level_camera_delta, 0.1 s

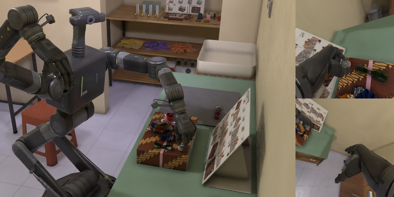R -290 495 1117, 0 100 0, 87 0 -49, 96, tips 15 -12 123, 21 106 124, 4 106 125, -13 107 122, -28 104 102. L 152 871 1294, 0 100 0, -44 0 90, 14, tips 15 -27 124, 15 -67 125, 6 -45 63, -10 -43 55, -22 -42 51. Base. Camera 977, 1 45 89, 100 -1 0

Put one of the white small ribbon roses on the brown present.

R500500500500500500500 L500511501500500500486t501487497i501512497m500500500r500500500l501501501 B500500500
